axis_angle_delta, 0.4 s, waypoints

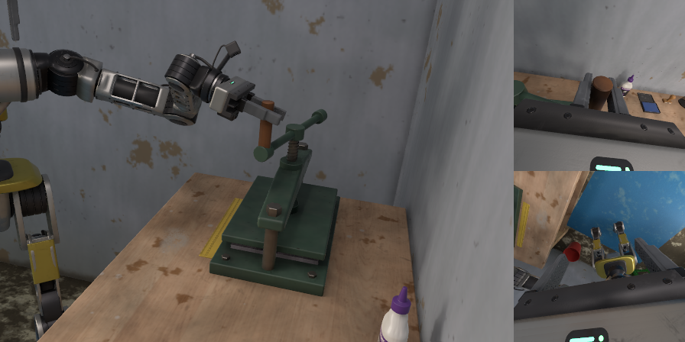R 340 30 481, 0 0 -100, 0 -100 0, 110. L 564 512 356, 73 63 -27, 66 -75 0, 25. Camera 1293 -4 624, -77 50 -40, 52 85 8

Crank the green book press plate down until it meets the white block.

right position: 0.0 0.0 0.0; rotation: 0.41 -0.91 -0.07 0.1
left position: -1.4 -0.8 0.0; rotation: -0.09 0.11 0.99 1.5; gripper: 1.4
